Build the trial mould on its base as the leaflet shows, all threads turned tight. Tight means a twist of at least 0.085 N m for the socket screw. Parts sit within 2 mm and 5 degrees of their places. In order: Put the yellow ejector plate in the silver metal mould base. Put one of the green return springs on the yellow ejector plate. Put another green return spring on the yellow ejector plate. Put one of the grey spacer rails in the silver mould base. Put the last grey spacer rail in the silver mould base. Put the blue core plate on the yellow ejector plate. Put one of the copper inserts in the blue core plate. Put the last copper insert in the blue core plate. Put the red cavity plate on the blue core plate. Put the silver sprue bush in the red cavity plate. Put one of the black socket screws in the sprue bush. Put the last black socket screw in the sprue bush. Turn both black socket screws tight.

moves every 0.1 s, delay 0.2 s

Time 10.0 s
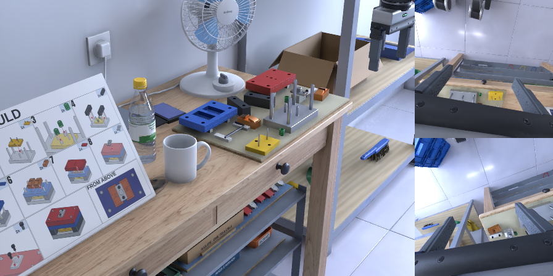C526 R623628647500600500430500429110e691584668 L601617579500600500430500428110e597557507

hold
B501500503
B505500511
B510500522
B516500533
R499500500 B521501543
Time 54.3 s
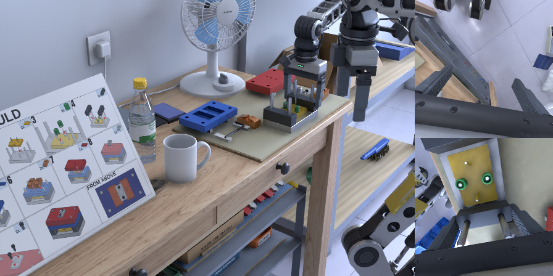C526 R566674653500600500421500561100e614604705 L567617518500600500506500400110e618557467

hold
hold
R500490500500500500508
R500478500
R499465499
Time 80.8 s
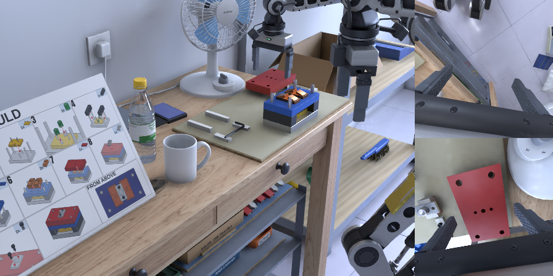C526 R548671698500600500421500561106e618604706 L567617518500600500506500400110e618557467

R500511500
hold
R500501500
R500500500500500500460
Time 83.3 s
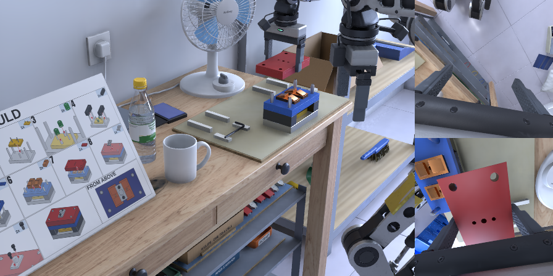C526 R553651662500600500421500561090e612602704 L567617518500600500506500400110e618557467

R507496454e474492490
R506510462
R503517478
R501517492
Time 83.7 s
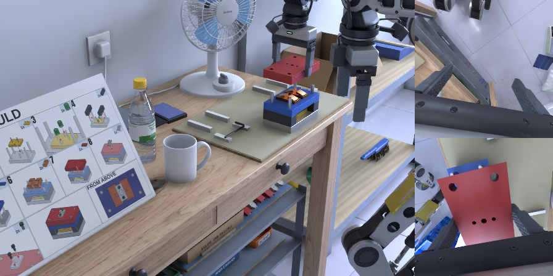C526 R557650643500600500421500561090e601599700 L567617518500600500506500400110e618558467

R500510499
hold
hold
hold
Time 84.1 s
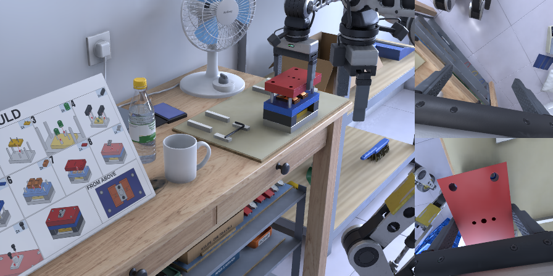C526 R557655641500600500421500561090e599600699 L567617518500600500506500400110e618557467

R500501501
R500503501
R500505500
R500506500
R500508499
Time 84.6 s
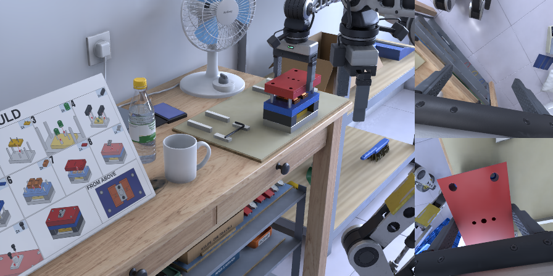C526 R557657641500600500421500561090e599601699 L567617518500600500506500400110e618557467

R500510500
R500510500
R500508500
R500505500
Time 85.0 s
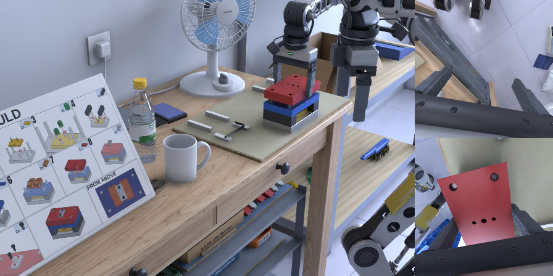C526 R557662641500600500421500561090e599602699 L567617518500600500506500400110e618557467

R500502500
R500500500
hold
hold
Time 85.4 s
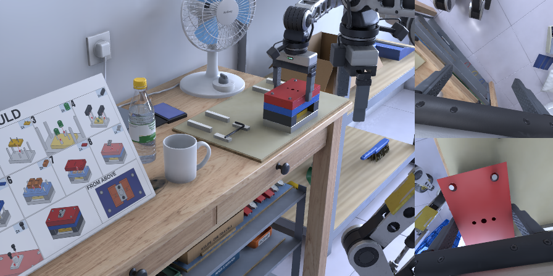C526 R557664641500600500421500561090e599603699 L567617518500600500506500400110e618557467

R500498500
hold
hold
hold
R500500500500500500510
R500500500500500500508
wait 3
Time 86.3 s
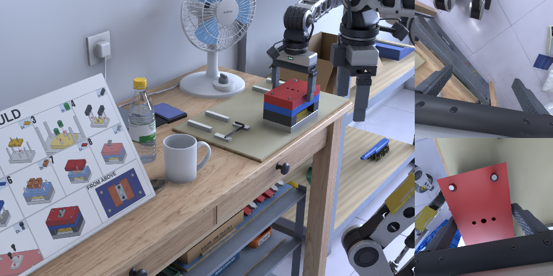C526 R557664641500600500421500561098e599603699 L567617518500600500506500400110e618557467

hold
R500490500
R501479502
R504472513
R508473526
R511486539
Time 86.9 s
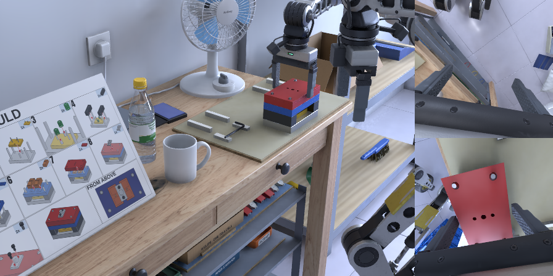C526 R557658642500600500421500561098e601601700 L567617518500600500506500400110e618557467

R514500548500500500466
R515508552
R515511550
R512521541
